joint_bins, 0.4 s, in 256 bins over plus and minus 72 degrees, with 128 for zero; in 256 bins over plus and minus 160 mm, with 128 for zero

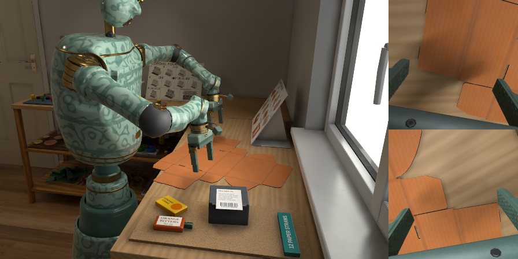R joints 76 28 -91 107 95 -105 133, 434 -92 88, 14 -4 -99, -32 -95 0, 110. L joints 96 72 -115 110 97 -69 42, 429 372 91, 13 -5 -99, -31 -95 1, 110. Torso joints 349. Base. Camera 591 -1223 610, -16 93 -32, 99 17 1

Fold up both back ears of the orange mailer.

126 128 127 127 125 129 127 152 124 107 132 105 136 130 124 144 128 128 128 128
